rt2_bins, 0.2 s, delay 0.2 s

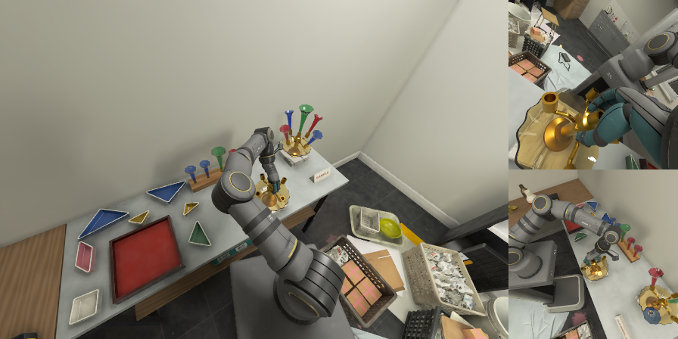R 446 -2 152, 0 0 -100, -99 -11 0, 40, tips 12 13 105, 20 65 105, 5 66 106. Camera 39 181 769, 63 -16 -76, -21 -98 3

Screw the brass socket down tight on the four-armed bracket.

0 128 128 128 129 130 202 130 128 128 128 128 128 128 128 128 128
